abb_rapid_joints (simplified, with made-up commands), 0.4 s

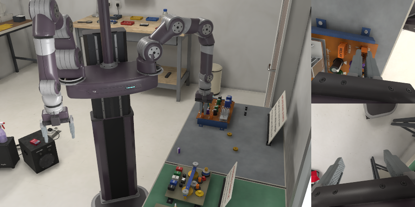R joints 16 18 27 125 0 11 -16, 320 -260 245, 0 0 -100, 0 100 0, 94. L joints 97 50 38 91 5 2 42, 19 508 69, 0 0 -100, -57 -82 0, 12. Torso joints 915. Base. Camera 1402 -136 938, -85 22 -47, 26 97 -1
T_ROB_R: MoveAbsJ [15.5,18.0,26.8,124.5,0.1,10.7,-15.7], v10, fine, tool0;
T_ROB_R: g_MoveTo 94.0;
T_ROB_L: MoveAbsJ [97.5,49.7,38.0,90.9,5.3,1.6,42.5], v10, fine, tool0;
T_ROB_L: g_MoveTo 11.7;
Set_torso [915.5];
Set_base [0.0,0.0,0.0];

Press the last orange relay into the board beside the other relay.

T_ROB_R: MoveAbsJ [15.4,17.9,26.8,124.5,0.0,10.7,-15.5], v10, fine, tool0;
T_ROB_L: MoveAbsJ [97.5,49.6,41.7,87.0,9.0,1.6,38.7], v40, fine, tool0;
T_ROB_L: g_MoveTo 0.0;
Set_base [0.0,-0.1,0.0];
